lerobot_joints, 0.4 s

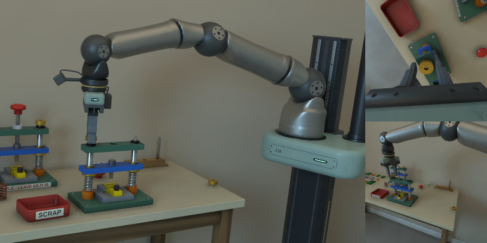R joints 34 66 29 41 -28 78 -154, 691 -296 984, -1 -1 -100, -66 -75 1, 39. Torso joints 579. Base. Camera 1640 654 1304, -80 -56 -19, -59 80 9
{"j1.pos": 33.9, "j2.pos": 66.2, "j3.pos": 29.1, "j4.pos": 40.7, "j5.pos": -27.5, "j6.pos": 77.8, "j7.pos": -153.7, "grip.pos": 36, "t1.pos": 579.0, "forward.pos": 0.0, "left.pos": 0.0, "turn_left.pos": 0.0}

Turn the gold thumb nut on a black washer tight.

{"j1.pos": 33.6, "j2.pos": 66.1, "j3.pos": 28.3, "j4.pos": 40.6, "j5.pos": -26.7, "j6.pos": 77.8, "j7.pos": -149.3, "grip.pos": 0, "t1.pos": 579.0, "forward.pos": 0.0, "left.pos": 0.0, "turn_left.pos": 0.0}
